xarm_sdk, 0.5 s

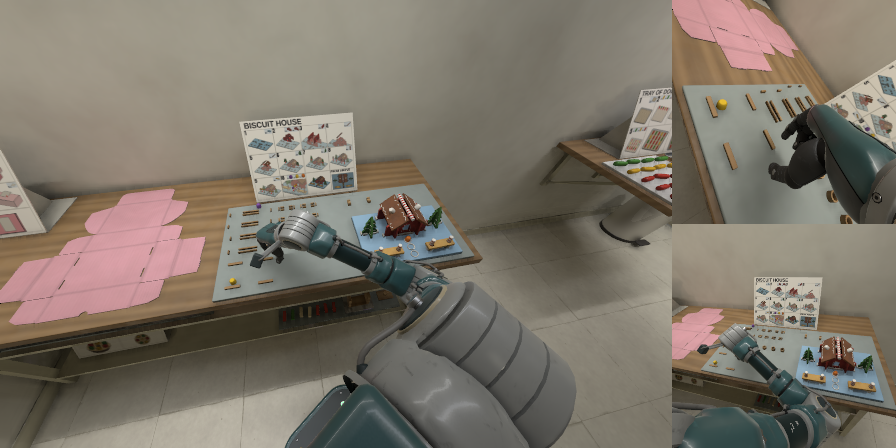R 508 -170 73, 9 6 -99, 99 11 10, 25, tips 15 19 124, 15 75 125, 6 44 74, -10 40 66, -21 39 59. Base. Head -43 49. Camera 110 -57 631, 48 -45 -75, -68 -73 0
arm.set_servo_cartesian([508.4, -169.9, 73.4, 174.5, -2.9, 96.9])
arm.set_gripper_position(223)
arm.move_thumb(15.3, 19.1, 124.1)
arm.move_index(15.2, 75.0, 125.5)
arm.move_middle(6.2, 43.6, 74.1)
arm.move_ring(-10.0, 40.4, 66.1)
arm.move_little(-21.3, 38.9, 59.4)
base.move(0.0, 0.0, 0.0)
head.move(-42.9, 48.7)

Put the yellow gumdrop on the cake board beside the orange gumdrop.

arm.set_servo_cartesian([531.2, -95.4, 64.2, 178.3, -0.9, 118.1])
arm.set_gripper_position(222)
arm.move_thumb(15.4, 18.9, 124.1)
arm.move_index(15.1, 75.0, 125.4)
arm.move_middle(6.0, 43.8, 73.6)
arm.move_ring(-10.0, 40.6, 66.2)
arm.move_little(-20.7, 39.0, 58.7)
